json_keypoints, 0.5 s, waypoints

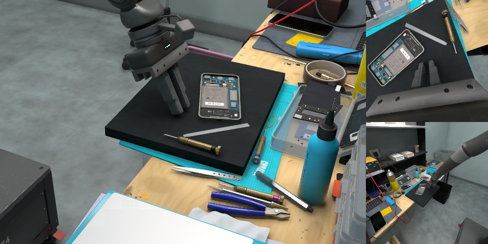R 747 14 38, 45 -4 -89, -10 -99 0, 13. Camera 1056 -688 532, -32 76 -57, 91 42 4
{"arm": {"points": [692.9, 19.7, 145.0, 748.4, 30.9, 37.9, 745.1, -2.2, 37.8]}}

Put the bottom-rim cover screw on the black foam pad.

{"arm": {"points": [725.9, 29.2, 163.8, 770.8, 32.6, 51.6, 758.9, 4.9, 50.0]}}
